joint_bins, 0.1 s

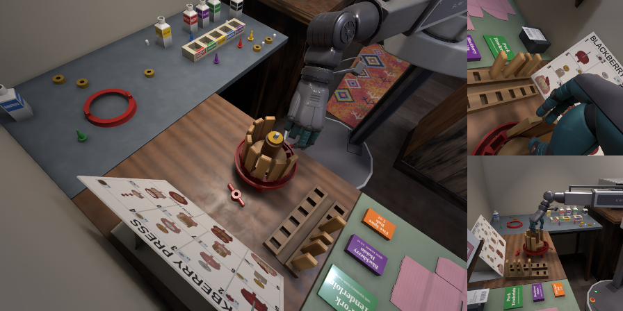R joints 38 89 140 29 -65 -54, 644 -353 211, 1 0 -100, 99 16 0, 29, tips 15 25 122, 24 69 123, 6 69 123, -9 32 78, -18 31 69. Torso joints 717. Base. Camera 1023 -443 641, -53 -9 -85, -33 94 10

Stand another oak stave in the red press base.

118 127 127 116 138 153 77 128 128 128 128 128 128 128 128 128 128 128 128 128 128 129 128 128 128 128
